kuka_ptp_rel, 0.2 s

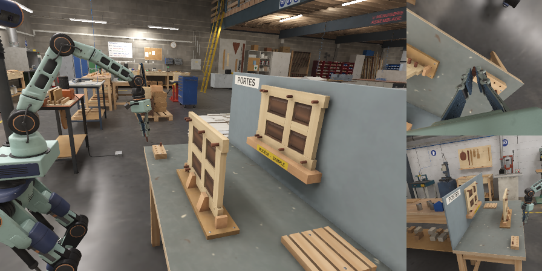R joints -17 24 -2 98 -6 52 -27, 543 119 184, 14 -6 -99, -72 68 -14, 12. Torso joints 324. Base. Camera 463 -1147 564, 30 91 -30, 95 -30 4

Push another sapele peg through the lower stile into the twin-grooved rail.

PTP_REL {A1 2.93, A2 -4.46, A3 -1.79, A4 8.82, A5 -2.70, A6 -8.12, A7 -3.25}
GRIP(0.0)
